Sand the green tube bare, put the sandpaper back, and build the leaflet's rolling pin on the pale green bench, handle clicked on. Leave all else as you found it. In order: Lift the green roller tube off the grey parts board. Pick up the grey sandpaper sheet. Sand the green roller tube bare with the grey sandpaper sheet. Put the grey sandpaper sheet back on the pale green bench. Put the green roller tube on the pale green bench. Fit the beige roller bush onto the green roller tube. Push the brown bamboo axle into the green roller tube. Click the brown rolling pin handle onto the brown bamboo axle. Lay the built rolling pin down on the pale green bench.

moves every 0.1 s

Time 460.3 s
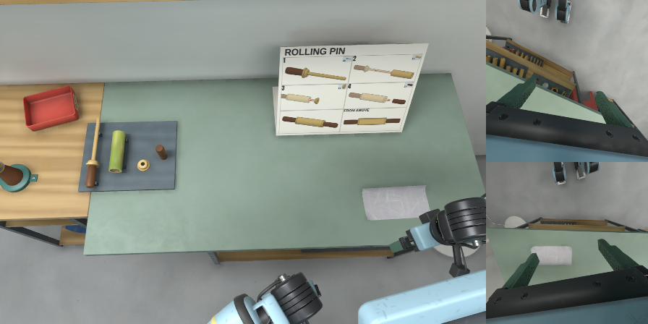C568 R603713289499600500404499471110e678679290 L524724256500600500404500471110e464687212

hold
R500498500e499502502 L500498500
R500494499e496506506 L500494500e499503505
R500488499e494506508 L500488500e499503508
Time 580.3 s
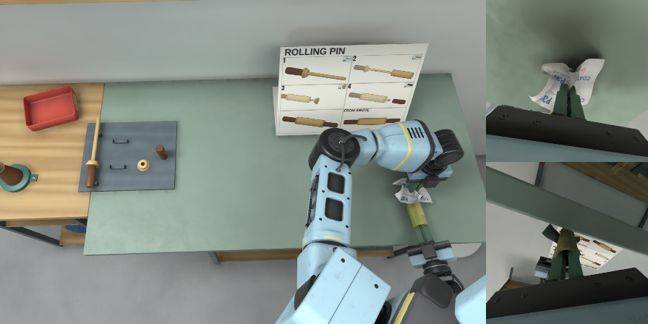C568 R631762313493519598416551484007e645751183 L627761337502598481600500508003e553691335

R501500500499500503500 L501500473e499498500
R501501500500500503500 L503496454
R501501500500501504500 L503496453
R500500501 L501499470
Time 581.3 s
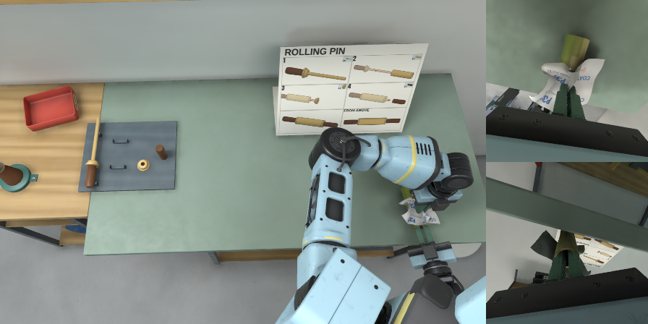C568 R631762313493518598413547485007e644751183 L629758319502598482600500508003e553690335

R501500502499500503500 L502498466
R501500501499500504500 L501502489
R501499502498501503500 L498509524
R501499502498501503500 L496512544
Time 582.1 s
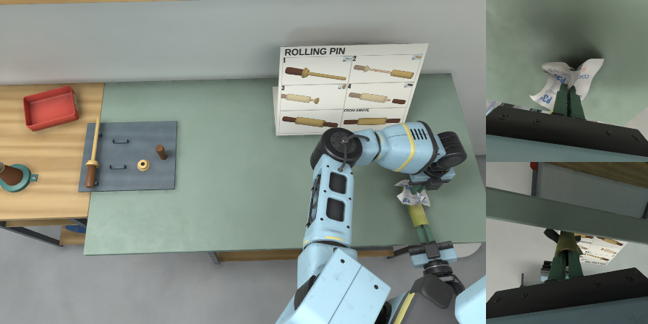C568 R632762313493519598408537486007e644751183 L628760336502598481600500507003e554690334

R501500500499500504500 L501500474
R500501500499501504500 L503497454
R500501501499501504500 L503496449
R500501501499501503500 L502496449
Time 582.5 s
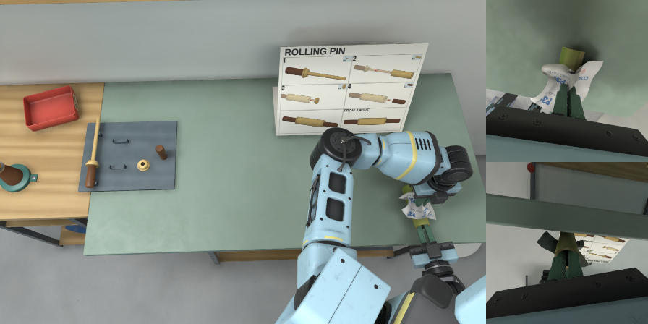C568 R632762313493518598406532487007e644751183 L630758322502598482600500508003e554690334

R500500501499501503500 L502497457e507500499
R501500501498501504500 L500503489
R501500502498500504500 L498509524
R501500502498500504500 L497513544
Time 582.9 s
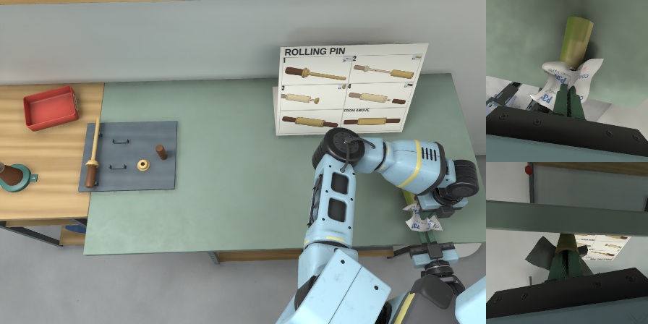C568 R633762313493518598404527488007e644751183 L630757317502598482600500507003e555689334

R500500501498501504500 L496514548
R500500500498501504500 L496515548
R500500500499501503500 L496513542
R501500500499500503500 L499507509
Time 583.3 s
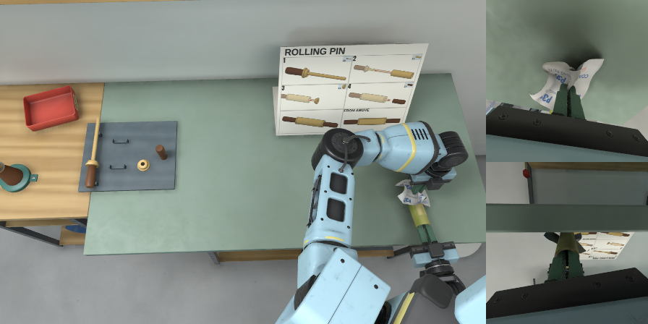C568 R633762313493519598403522489007e643751183 L629760334502598481600500507003e555690334

R501500500499500504500 L501500473
R501500500499501504500 L503497453e499499500
R500500500500501504500 L503496449e502498500
R501500501500500503500 L503496450
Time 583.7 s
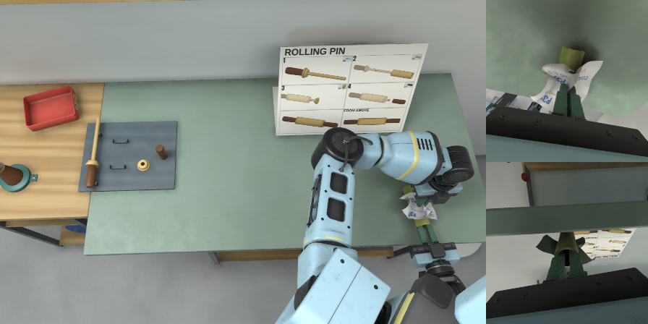C568 R633762313493519598402516490010e642751182 L631758322502598482600499508003e555689334

R501500502499500503500 L502497457
R500499502499501503500 L500502489
R500499502499501504500 L498509524
R500499502499501504500 L497512544
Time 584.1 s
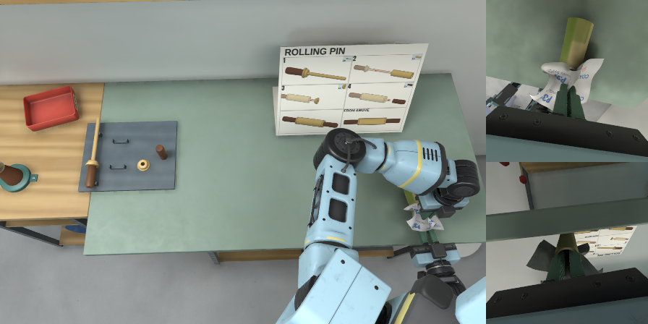C568 R633762313493518598401510491011e642751183 L631757317502598482600500507003e555690334

R501499501499501503500 L497513548
R501500500499500503500 L497514547
R501500500499500504500 L497513541
R501500500500501504500 L499507509
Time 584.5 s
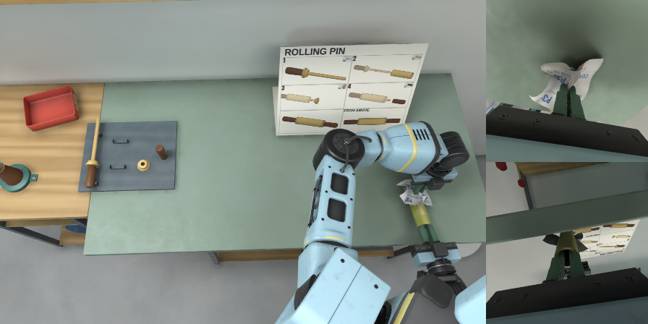C568 R634762313492519598400505491011e642751183 L630761336502598481600500507003e556691334

R500500500500501503500 L501500473e498498501
R501500500500501503500 L502496453
R501500500500501504500 L503495450
R501500501500501504500 L503495450
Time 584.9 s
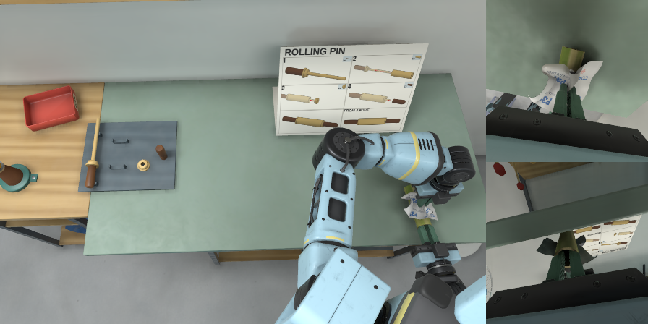C568 R634762313493519598400499493011e641751182 L631758322502598482600499508003e556690334

R501499502499500503500 L502496457
R501499502499500503500 L500502489
R501499502499501504500 L498509525
R501499502499501504500 L496513544
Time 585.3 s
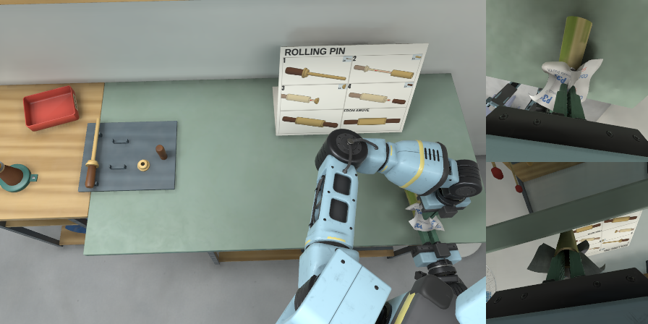C568 R634762313492519598400495493011e641751183 L633757315502598482600499507003e556690334

R501500501499501504500 L495514548
R501500500499501504500 L496514547e501500499
R501500500500501504500 L497513541
R501500500500501503500 L499507509
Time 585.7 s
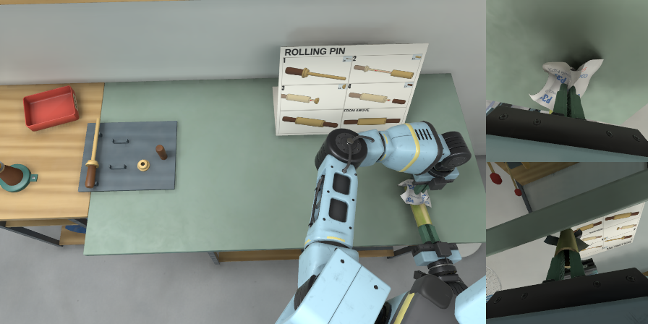C568 R634762313493519598401488495011e641751183 L631761336502598481600500507003e557690334

R501500500500501504500 L501500473
R501500500500501504500 L502497454
R501500501500501503500 L502497454
R501500501499500502500 L501499470
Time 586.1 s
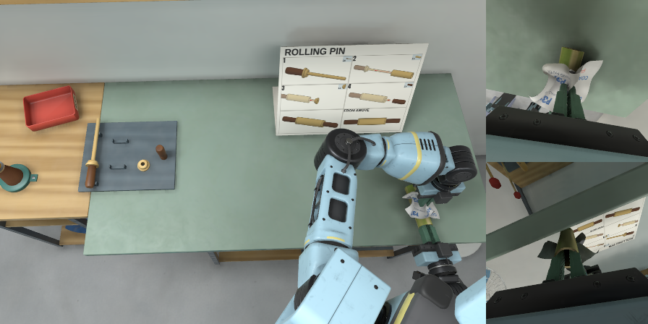C568 R635762313493519598402483496011e640751182 L632758323502598482600500508003e556690334

hold
L499504496
hold
hold
hold
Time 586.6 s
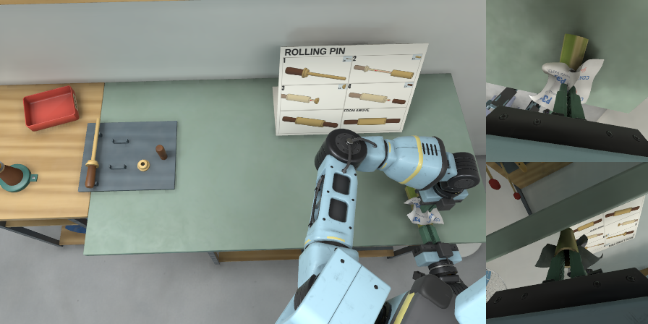C568 R635762313492519598402482496011e641751182 L632757320502598482600500508003e557690334

R500500502499501501500 L501501479
R501499502499501503500 L502498466e506500499
R501499502499501504500 L500502489
R501499502499501503500 L498509524
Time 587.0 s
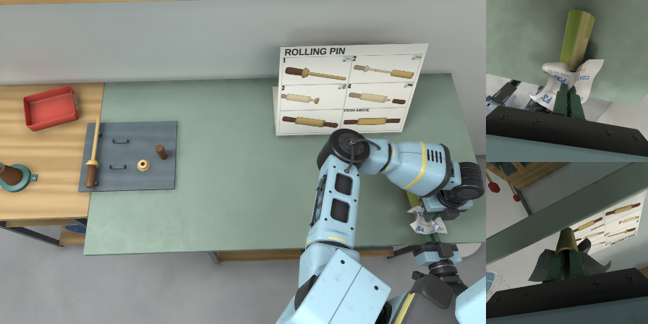C568 R635762313493519598403478497008e640751182 L633757315502598482600500507003e558689334

R501499502499501503500 L496512545
R501499501499501503500 L495513548
R501500500499500503500 L496514548
R501500500500500504500 L497513541
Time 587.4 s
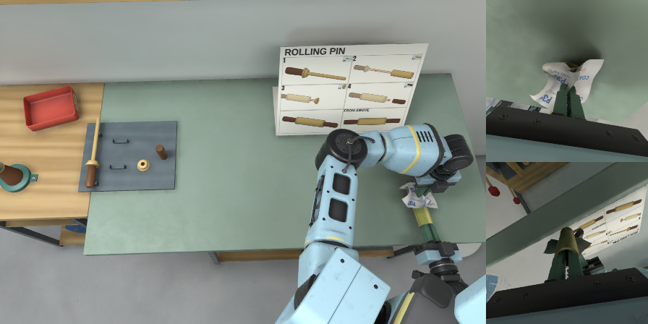C568 R635762314492520598403474498007e640751183 L632760332502598481600500507003e557690334

R500500499500501504500 L498507509
R500500499500501503500 L500500473e497498501
R500500500500501503500 L502496453
R501500501500501504500 L503495449
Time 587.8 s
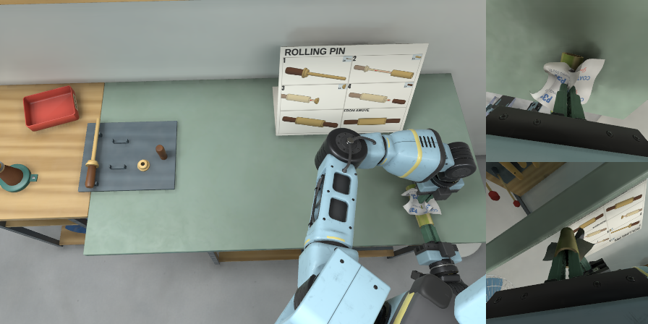C568 R636762313493519598405468499007e639751183 L632758324502598482600500508003e557689334

R501500501500501504500 L503495450
R501500501500500503500 L502496458
R501499501500500503500 L500502489
R501499501499501503500 L498508525
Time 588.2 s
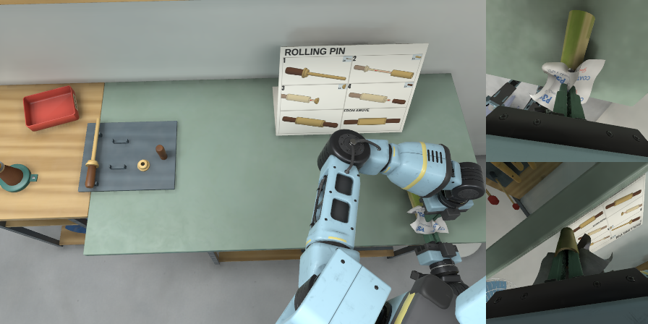C568 R636762313492519598407463500007e639751183 L634757315502598482600499507003e558690333

R501499501499501504500 L496512544
R501499501500501504500 L495513548
R501500500500501503500 L495513548e501500500
R501499500500501503500 L496512541
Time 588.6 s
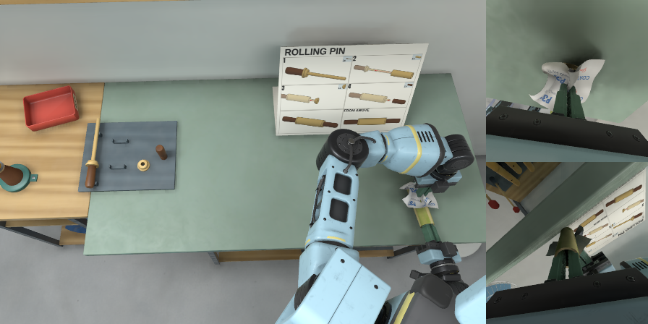C568 R636762313492520598409458501007e638751183 L632760335502598481600500507003e557690334

R501500500500501503500 L498506509
R501500500500501504500 L501499473
R501500500500501504500 L502495454
R501500500500501503500 L502495451
